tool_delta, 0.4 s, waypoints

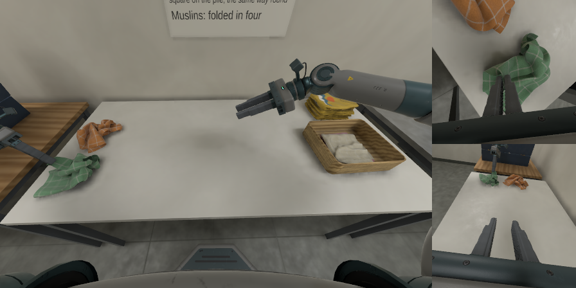R 87 326 441, -88 47 4, 4 0 100, 33. L -687 509 351, 43 90 -6, 87 -43 -24, 5. Base. Head 0 49. Camera 576, 0 75 66, 100 0 0

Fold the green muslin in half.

R500501500500499500500 L507516482507500512495 B501499501 E500499
